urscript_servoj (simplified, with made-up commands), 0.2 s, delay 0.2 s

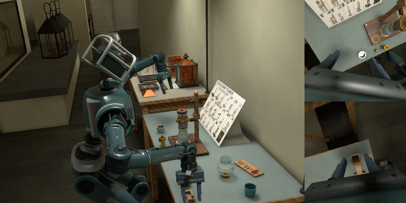R joints 114 94 -124 115 70 -87 116, 330 -504 44, -1 -26 -96, -100 5 0, 52. L joints 106 69 -76 116 105 -99 13, 400 277 269, 20 -15 -97, -61 -79 0, 92. Torso joints 252. Base. Camera 49 -1575 897, 12 93 -35, 99 -16 -7
right: servoj([1.9829, 1.6440, -2.1695, 2.0033, 1.2199, -1.5222, 2.0188])
right: rq_move(133)
left: servoj([1.8458, 1.1986, -1.3214, 2.0199, 1.8376, -1.7326, 0.2281])
left: rq_move(42)
set_torso([0.252])
set_base([0.000, 0.000, 0.0000])

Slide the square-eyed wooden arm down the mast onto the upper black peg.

right: servoj([1.9337, 1.6251, -2.2028, 1.9863, 1.1993, -1.4450, 2.0437])
